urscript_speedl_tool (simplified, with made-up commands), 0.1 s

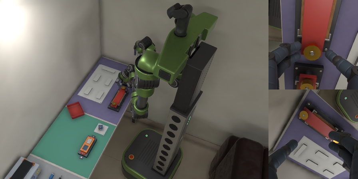R 120 1428 1558, -11 99 6, 34 9 -94, 58, tips 0 -39 145, 12 37 146, -12 37 146. L 22 1575 1360, 1 100 -1, -94 1 33, 45, tips 0 31 145, 12 -31 147, -12 -31 147. Base. Camera 2445, 5 76 65, 100 -7 0

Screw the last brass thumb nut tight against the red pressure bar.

right: speedl(in_tool([0.000, 0.000, 0.000, 0.00, 0.00, 0.00]), a=5)
right: rq_move(137)
right: set_thumb([0.000, 0.000, 0.000])
right: set_index([0.000, 0.000, 0.000])
right: set_middle([0.000, 0.000, 0.000])
left: speedl(in_tool([-0.001, -0.001, -0.085, 0.00, 0.00, 0.00]), a=5)
left: rq_move(162)
left: set_thumb([0.000, 0.000, 0.000])
left: set_index([0.000, 0.000, 0.000])
left: set_middle([0.000, 0.000, 0.000])
set_base([0.000, 0.000, 0.00])
